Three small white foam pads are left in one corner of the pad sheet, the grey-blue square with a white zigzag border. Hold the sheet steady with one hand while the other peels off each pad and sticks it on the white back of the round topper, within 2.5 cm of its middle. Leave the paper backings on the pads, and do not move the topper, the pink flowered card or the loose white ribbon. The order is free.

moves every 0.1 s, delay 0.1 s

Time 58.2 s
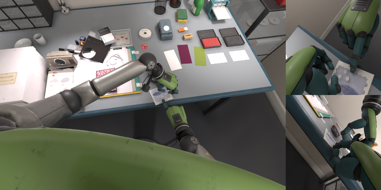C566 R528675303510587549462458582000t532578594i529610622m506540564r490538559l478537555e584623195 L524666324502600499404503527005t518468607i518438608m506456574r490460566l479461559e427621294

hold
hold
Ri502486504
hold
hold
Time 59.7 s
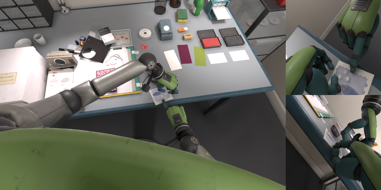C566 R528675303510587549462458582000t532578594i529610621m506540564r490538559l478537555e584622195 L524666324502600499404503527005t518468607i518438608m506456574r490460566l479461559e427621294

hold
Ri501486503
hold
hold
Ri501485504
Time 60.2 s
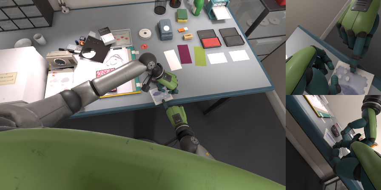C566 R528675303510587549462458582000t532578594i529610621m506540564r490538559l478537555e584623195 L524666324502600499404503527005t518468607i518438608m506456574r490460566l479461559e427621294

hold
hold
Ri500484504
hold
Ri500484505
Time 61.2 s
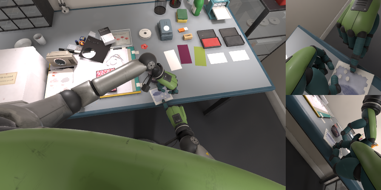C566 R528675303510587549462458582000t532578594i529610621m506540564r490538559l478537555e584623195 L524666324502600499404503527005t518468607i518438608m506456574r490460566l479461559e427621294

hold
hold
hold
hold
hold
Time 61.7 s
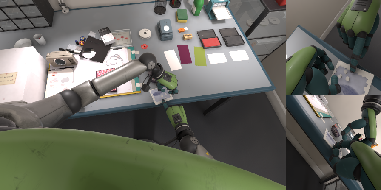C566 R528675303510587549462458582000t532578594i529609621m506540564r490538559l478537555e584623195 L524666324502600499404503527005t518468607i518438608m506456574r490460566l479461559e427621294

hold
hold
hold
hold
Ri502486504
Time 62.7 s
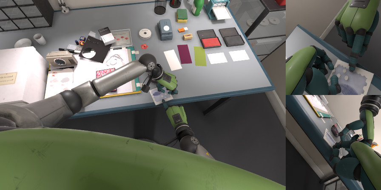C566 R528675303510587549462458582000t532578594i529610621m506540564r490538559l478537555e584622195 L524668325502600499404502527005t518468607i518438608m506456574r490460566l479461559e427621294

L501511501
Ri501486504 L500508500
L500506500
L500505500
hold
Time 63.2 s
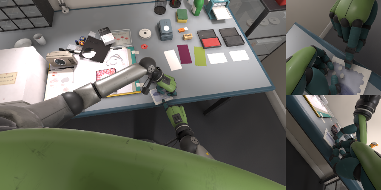C566 R528675303510587549462458582000t532578594i529610621m506540564r490538559l478537555e584622195 L524673325502600499404502527005t518468607i518438608m506456574r490460566l479461559e428622293

hold
hold
Li499501500
hold
hold
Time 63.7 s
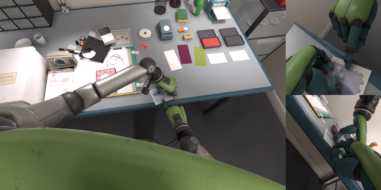C566 R528675303510587549462458582000t532578594i529610621m506540564r490538559l478537555e584622195 L524673325502600499404502527005t517468606i518439608m506456574r490460566l479461559e428622293

Lt500499500
hold
Lt500498500i500502500
Lt500496500i500505500
Lt500496500
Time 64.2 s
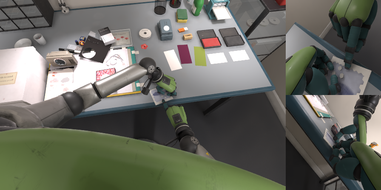C566 R528675303510587549462458582000t532578594i529610621m506540564r490538559l478537555e584622195 L524673325502600499404502527003t517466606i518440608m506456574r490460566l479461559e428622293

Li500505500
Lt500498500i500505500
Lt500501499i500501499r500500499
Lm500500498r500499498l500499498
Lm500500497
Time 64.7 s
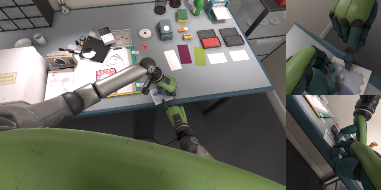C566 R528675303510587549462458582000t532578594i529610621m506540564r490538559l478537555e584622195 L524673325502600499404503527000t517464606i519444608m506456574r490460566l479461559e428622293

L500501500t500499500i500502500r500499498l500499498
Lm500500498r500500498
hold
hold
Ll501500499
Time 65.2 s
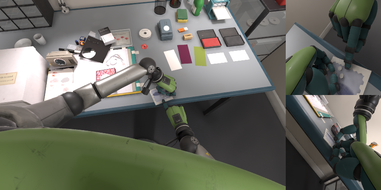C566 R528675303510587549462458582000t532578594i529610621m506540564r490538559l478537555e584622195 L524673325503600499404503527000t517465606i519444608m506456570r490459563l478460557e428622293

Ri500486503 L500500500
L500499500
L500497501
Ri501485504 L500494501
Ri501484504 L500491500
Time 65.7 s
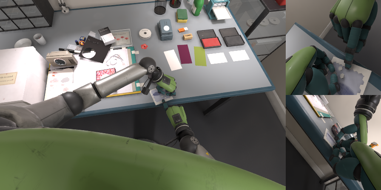C566 R528675303510587549462458582000t532578594i528610621m506540564r490538559l478537555e584623195 L524672325502600499404502527000t517465606i519445608m506456570r490460562l479460556e428622293

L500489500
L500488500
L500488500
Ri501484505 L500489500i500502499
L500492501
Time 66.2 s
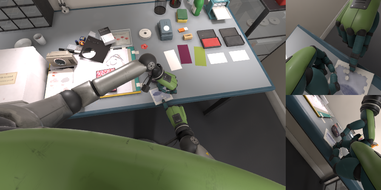C566 R528675303510587549462458582000t532578594i529610621m506540564r490538559l478537555e584623195 L524666325503600500404503527000t517464606i519445607m506456570r490460562l479460556e427621294

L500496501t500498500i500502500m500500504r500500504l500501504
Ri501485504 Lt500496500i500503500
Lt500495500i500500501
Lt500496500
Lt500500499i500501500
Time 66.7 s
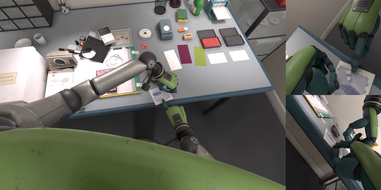C566 R528675303510587549462458582000t532578594i528609621m506540564r490538559l478537555e584623195 L524664325502600499404502527000t517460606i519447608m506457574r490460566l479461560e427620295

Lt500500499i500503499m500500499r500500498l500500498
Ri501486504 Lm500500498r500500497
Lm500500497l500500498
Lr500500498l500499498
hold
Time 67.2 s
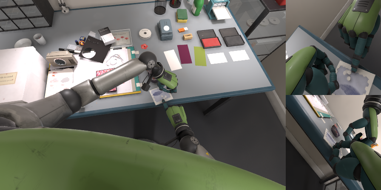C566 R528675303510587549462458582000t532578594i528610621m506540564r490538559l478537555e584623195 L524665325502600499404503527000t517460606i519448608m506456571r490460564l478461558e427620295

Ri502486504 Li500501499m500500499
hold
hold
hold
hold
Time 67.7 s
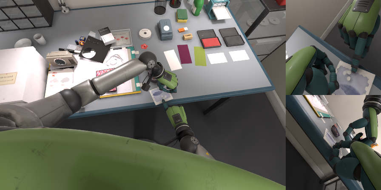C566 R528675303510587549462458582000t532578594i529610621m506540564r490538559l478537555e584622195 L524665325502600499404503527000t517461606i519448607m506456570r490460563l478460557e427620295

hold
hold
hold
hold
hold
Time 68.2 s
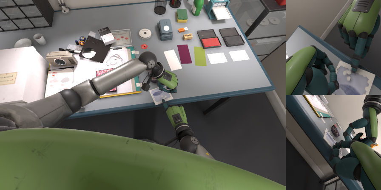C566 R528675303510587549462458582000t532578594i529610621m506540564r490538559l478537555e584622195 L524665325502600499404503527000t517461606i519448607m506456570r490460563l478460557e427620295

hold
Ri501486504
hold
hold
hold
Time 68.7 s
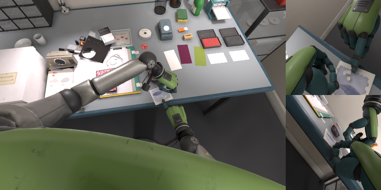C566 R528675303510587549462458582000t532578594i529610621m506540564r490538559l478537555e584622195 L524665325502600499404503527000t517461606i519448607m506456570r490460563l478460557e427620295

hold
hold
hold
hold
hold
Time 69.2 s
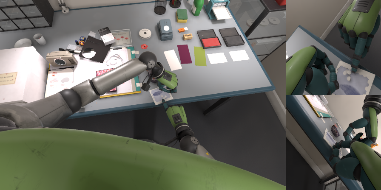C566 R528675303510587549462458582000t532578594i529610621m506540564r490538559l478537555e584622195 L524665325502600499404503527000t517461606i519448607m506456570r490460563l478460557e427620295

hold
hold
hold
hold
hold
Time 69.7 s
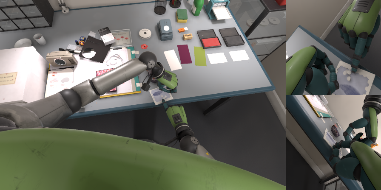C566 R528675303510587549462458582000t532578594i529610621m506540564r490538559l478537555e584622195 L524665325502600499404503527000t517461606i519448607m506456570r490460563l478460557e427620295

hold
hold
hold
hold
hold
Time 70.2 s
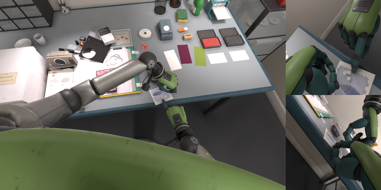C566 R528675303510587549462458582000t532578594i529610621m506540564r490538559l478537555e584622195 L524665325502600499404503527000t517461606i519448607m506456570r490460563l478460557e427620295

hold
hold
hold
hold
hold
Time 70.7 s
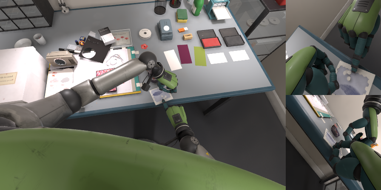C566 R528675303510587549462458582000t532578594i529610621m506540564r490538559l478537555e584622195 L524665325502600499404503527000t517461606i519448607m506456570r490460563l478460557e427620295

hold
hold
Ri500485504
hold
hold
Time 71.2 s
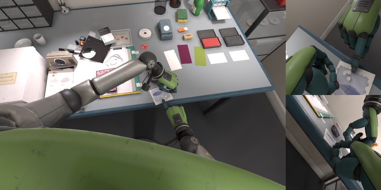C566 R528675303510587549462458582000t532578594i529610621m506540564r490538559l478537555e584622195 L524665325502600499404503527000t517461606i519448607m506456570r490460563l478460557e427620295

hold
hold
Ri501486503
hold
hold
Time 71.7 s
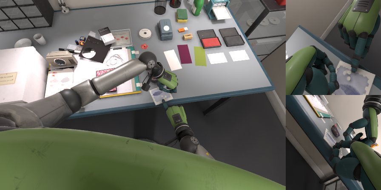C566 R528675303510587549461458582000t532578594i528610621m506540564r490538559l478537555e584623195 L524665325502600499404503527000t517461606i519448607m506456570r490460563l478460557e427620295

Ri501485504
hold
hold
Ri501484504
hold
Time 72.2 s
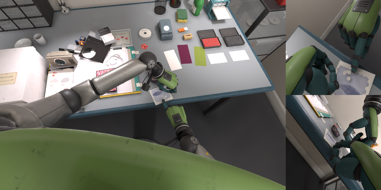C566 R528675303510587549461458582000t532578594i528610621m506540564r490538559l478537555e584623195 L524665325502600499404503527000t517461606i519448607m506456570r490460563l478460557e427620295

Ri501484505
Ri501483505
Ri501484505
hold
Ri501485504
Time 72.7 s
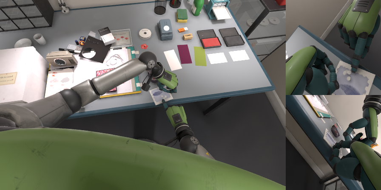C566 R528675303510587549462458582000t532578594i529609622m506540564r490538559l478537555e584623195 L524665325502600499404503527000t517461606i519448607m506456570r490460563l478460557e427620295

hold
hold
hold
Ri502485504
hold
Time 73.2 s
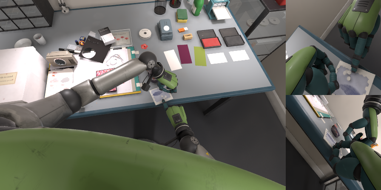C566 R528675303510587549462458582000t532578594i529609622m506540564r490538559l478537555e584623195 L524665325502600499404503527000t517461606i519448607m506456570r490460563l478460557e427620295

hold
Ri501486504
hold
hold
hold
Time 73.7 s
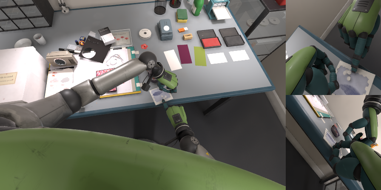C566 R528675303510587549462458582000t532578594i529610622m506540564r490538559l478537555e584622195 L524665325502600499404503527000t517461606i519448607m506456570r490460563l478460557e427620295

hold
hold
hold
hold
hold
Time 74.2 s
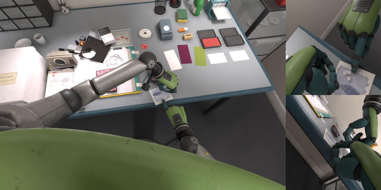C566 R528675303510587549462458582000t532578594i529610622m506540564r490538559l478537555e584622195 L524665325502600499404503527000t517461606i519448607m506456570r490460563l478460557e427620295

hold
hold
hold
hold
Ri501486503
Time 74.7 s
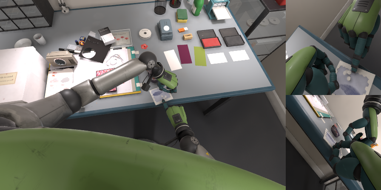C566 R528675303510587549462458582000t532578594i529610622m506540564r490538559l478537555e584622195 L524665325502600499404503527000t517461606i519448607m506456570r490460563l478460557e427620295

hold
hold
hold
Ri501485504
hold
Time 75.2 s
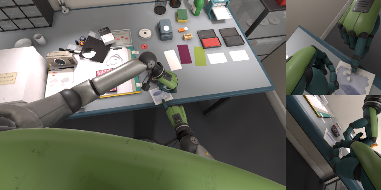C566 R528675303510587549462458582000t532578594i529610621m506540564r490538559l478537555e584623195 L524665325502600499404503527000t517461606i519448607m506456570r490460563l478460557e427620295

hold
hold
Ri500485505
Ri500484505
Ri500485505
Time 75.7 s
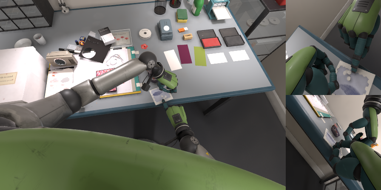C566 R528675303510587549462458582000t532578594i529610621m506540564r490538559l478537555e584623195 L524665325502600499404503527000t517461606i519448607m506456570r490460563l478460557e427620295

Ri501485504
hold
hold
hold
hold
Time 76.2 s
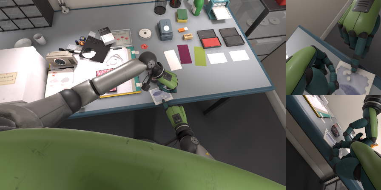C566 R528675303510587549462458582000t532578594i529609622m506540564r490538559l478537555e584622195 L524665325502600499404503527000t517461606i519448607m506456570r490460563l478460557e427620295

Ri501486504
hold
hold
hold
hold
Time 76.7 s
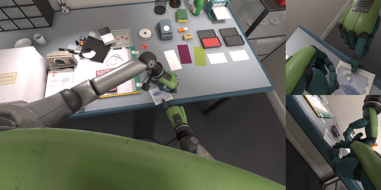C566 R528675303510587549462458582000t532578594i529610622m506540564r490538559l478537555e584622195 L524665325502600499404503527000t517461606i519448607m506456570r490460563l478460557e427620295

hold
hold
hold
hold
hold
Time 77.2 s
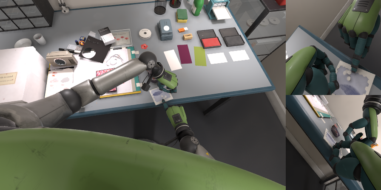C566 R528675303510587549462458582000t532578594i529610622m506540564r490538559l478537555e584622195 L524665325502600499404503527000t517461606i519448607m506456570r490460563l478460557e427620295

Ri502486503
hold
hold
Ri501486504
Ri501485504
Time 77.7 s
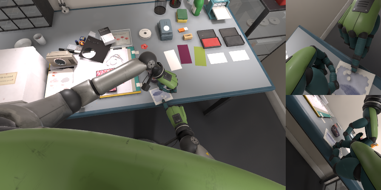C566 R528675303510587549462458582000t532578594i529610621m506540564r490538559l478537555e584623195 L524665325502600499404503527000t517461606i519448607m506456570r490460563l478460557e427620295

hold
hold
hold
hold
hold
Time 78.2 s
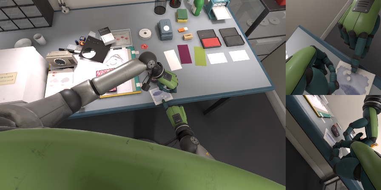C566 R528675303510587549462458582000t532578594i529610621m506540564r490538559l478537555e584623195 L524665325502600499404503527000t517461606i519448607m506456570r490460563l478460557e427620295

Ri501485505
hold
hold
hold
hold
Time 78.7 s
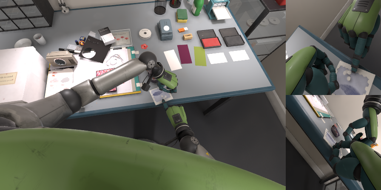C566 R528675303510587549462458582000t532578594i529610622m506540564r490538559l478537555e584622195 L524665325502600499404503527000t517461606i519448607m506456570r490460563l478460557e427620295

R501506499
R501504499 Lt501501500i500498500m500500501
R501503500 Lt500504500i499494500m500500502r500500502l500500501
R500501500i501487503 Lt500506500i499491500l501501503
R500499500i500487503 Lm500500502r500500502
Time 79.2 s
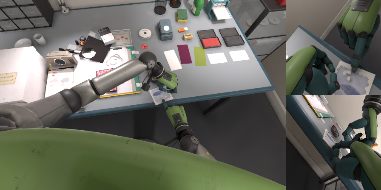C566 R528674304510587548461458582000t532578594i530608622m506540564r490538559l478537555e584622195 L524665325502600499404503527000t517463606i519444607m507456572r490460564l478460557e427620295

R500497500 Lm500500502r500500502
R501495500
R503493499498499499500i499492502
R514491497497496500500i499498500
R526491496495493502500i499506499
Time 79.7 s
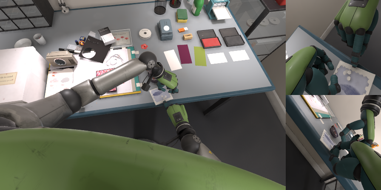C566 R529671303510588546460461583000t532578594i529596625m506540564r490538559l478537555e587622197 L524665325502600499404503527004t517467606i518439607m507456574r490460566l479461560e427620295

R535491499494490503500i500510498
R538491504493488503500i500511497
R531493508492486503500 L500500499500497500500
R521496510492484503500 L499500499500493500500
R516498511493486503500 L498501499500490500500
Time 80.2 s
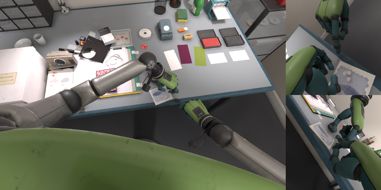C566 R545668303497593535444469577000t532578594i529609622m506540564r490538559l478537555e614603208 L524664324502600499403502524004t517467606i518439607m507456574r490460566l479461560e426620294

R514498512494488503500 L498501499500489500500
R512498512495489503500 L498500498500489499500
R512499511496490502500 L498500498500490499500
R511499509496492502500 L498500499500492500500
R509499509496492502500 L498500499500492500500
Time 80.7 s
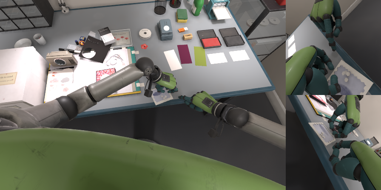C566 R552667309486596525429473566000t532578594i529609622m506540564r490538559l478537555e627584230 L523665324503600500400503505004t517467606i518439607m507456574r490460566l479461560e423623289

R509499510496492501500 L498500499500492500500
R510499512496491501500 L498500499500490500500
R512499513495489502500 L498500499500489500500
R513499514494488502500 L498500499500488500500
R511499518493486501500e477469554 L498501498500486500500
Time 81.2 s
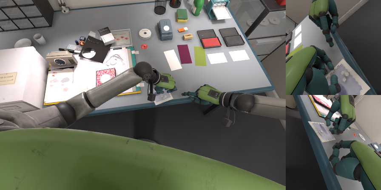C566 R558667315479597514420475554000t532578594i529609622m506540564r490538559l478537555e627565255 L522665323503600500401503486004t517467606i518439607m507456574r490460566l479461560e422625284

R505499521492484500500e471480550 L497501498501484500500
R498500524492483500500e468490546 L497500498501483500500
R493501525492483500500e467500540 L497500498500483500500
R489502525492483499500e465507536 L497500497500484500500
R487502524492483499500e464512532 L497500498500485500500
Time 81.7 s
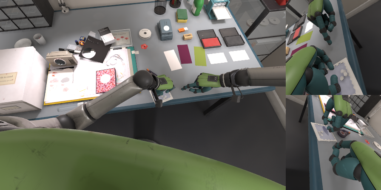C566 R558667326477597494407480531000t532578594i529609622m506540564r490538559l478537555e612556280 L520665322503600501410503457004t517467606i518439607m507456574r490460566l479461560e423629274

R487501523493483499500e464517527 L497501498500486500500
R488502521493484499500e464522522 L498500499500489500500
R483504520493484500500e461529519 L499500499501493500500
R477506518494485499500e459533515 L499501499501496500500
R473508512496489499500e464530510 L500500499500498500500
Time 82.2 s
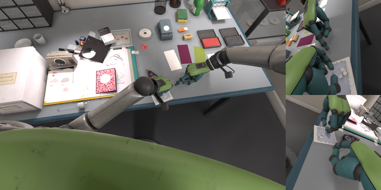C566 R550668337483595474402483503000t532578594i529609622m506540564r490538559l478537555e592566294 L519665322503600502421503439004t517467606i518439607m507456574r490460566l479461560e426632265

R473510507497492499500e470526505
R479508503498494499500e477519503
R486506502499496499500e484511502
R494503501
hold
